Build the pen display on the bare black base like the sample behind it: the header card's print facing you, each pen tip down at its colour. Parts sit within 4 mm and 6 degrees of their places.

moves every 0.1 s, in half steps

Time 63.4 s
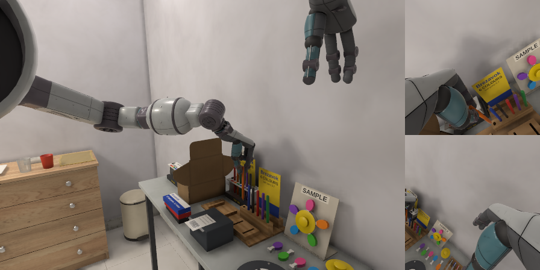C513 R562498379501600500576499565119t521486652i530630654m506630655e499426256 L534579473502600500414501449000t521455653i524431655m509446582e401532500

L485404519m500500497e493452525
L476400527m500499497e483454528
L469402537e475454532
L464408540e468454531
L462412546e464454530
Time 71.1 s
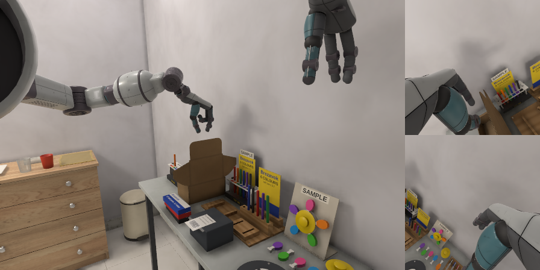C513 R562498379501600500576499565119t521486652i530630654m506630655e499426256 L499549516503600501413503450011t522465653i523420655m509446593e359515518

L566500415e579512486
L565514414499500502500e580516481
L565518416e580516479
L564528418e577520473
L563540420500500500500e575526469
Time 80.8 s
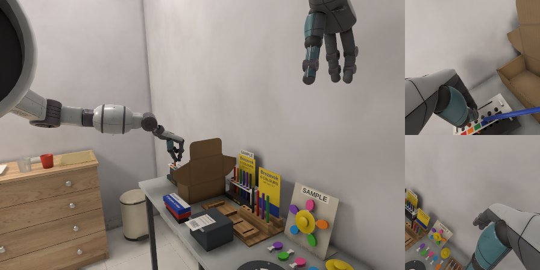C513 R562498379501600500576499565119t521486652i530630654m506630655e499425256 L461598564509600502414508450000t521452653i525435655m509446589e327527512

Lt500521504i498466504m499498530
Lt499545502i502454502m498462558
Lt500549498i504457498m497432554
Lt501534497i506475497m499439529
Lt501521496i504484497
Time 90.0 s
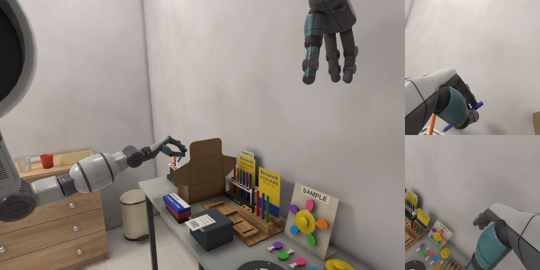C513 R562498379501600500576499565119t521486652i530630654m506630655e499425256 L468584547585547523489559420005t521454653i529430655m506428654e331595444

L494486521479480478500
L493488522480480477500
L493490522478480476500
L490490523477482477500
L490490523477482477500
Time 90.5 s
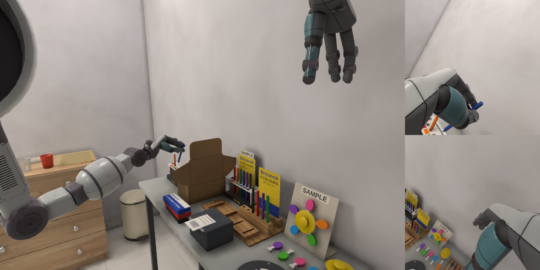C513 R562498379501600500576499565119t521486652i530630654m506630655e499425256 L466581553590533529515540410005t521454653i529430655m506428654e351601428

L488494521477480477500
L488496521479480478500
L486498522479480478500e582496453
L486500522477480477500e572492463
L484502521479482478500e565490469
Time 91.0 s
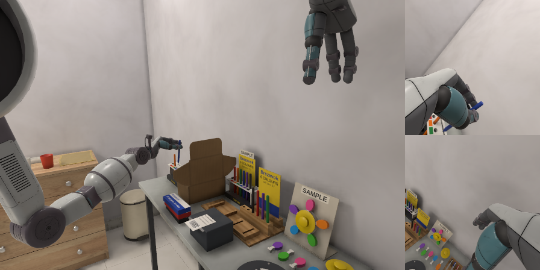C513 R562498379501600500576499565119t521486652i530630654m506630655e499425256 L462580559590521539536515408005t521454653i529430655m506428654e371601416

L486502517482484481500e558490474
L490502513485486486500e542492482
L494502508489490491500
L496498505
L499500502498498499500
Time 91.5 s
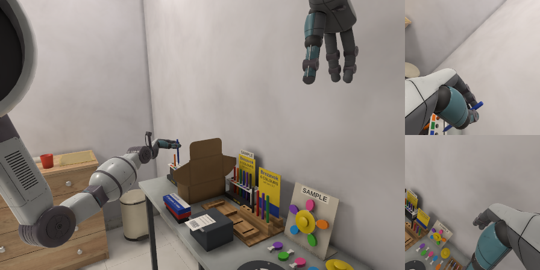C513 R562498379501600500576499565119t521486652i530630654m506630655e499425256 L459581562588515545546500411005t521454653i529430655m506428654e380599412

hold
hold
L497508500e488504503
L496516499e479506504
L496520499e479506504
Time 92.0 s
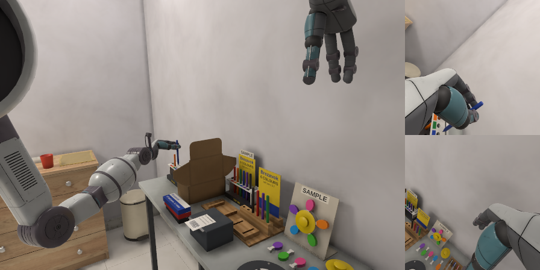C513 R562498379501600500576499565119t521486652i530630654m506630655e499425256 L458582562588515546546499411005t521454653i529430655m506428654e379600412

L500516500e484504505
L500518500e485502503
L501516498e485502503
L500514500e486502505
L500514500e486504505
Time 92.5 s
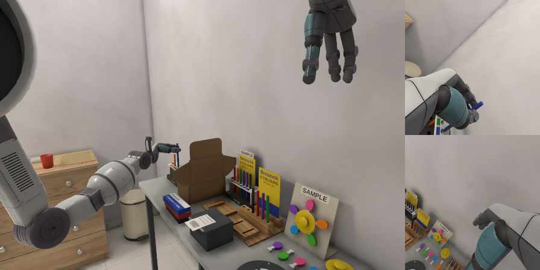C513 R562498379501600500576499565119t521486652i530630654m506630655e499425256 L458587562588515546546499411005t521454653i529430655m506428654e375600413

L500508500e492502504
Le497500500
Li500508497m500502500
hold
L500502500
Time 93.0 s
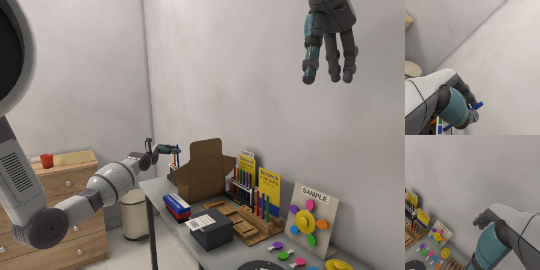C513 R562498379501600500576499565119t521486652i530630654m506630655e499425256 L458588562588515546546499411005t521454653i529430655m505427655e374601413

L500508500
L500520500e489502501
L500534500e482504504
L500542500e481504505
L498544499e482504504
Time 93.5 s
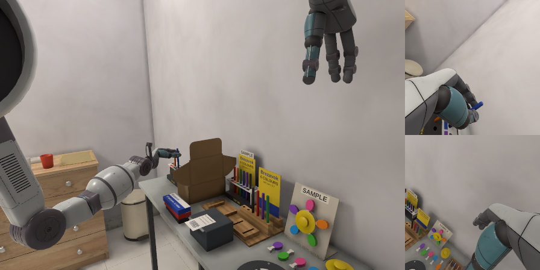C513 R562498379501600500576499565119t521486652i530630654m506630655e499425256 L458594562588515546547499411005t521454653i530430655m505428655e371601414

L500540500e485502503
L500532500e489500504
L500524500e493500502
L500520500e494500501
L501518498e496502502
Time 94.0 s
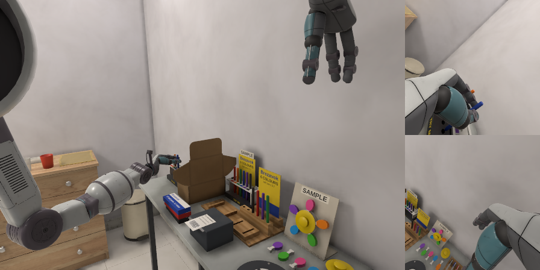C513 R562498379501600500576499565119t521486652i530630654m506630655e499425256 L458602562588515546547499411005t521454653i530430655m505427655e368602415

L500512500e496500502
L500512500e496500502
hold
L500504500
hold
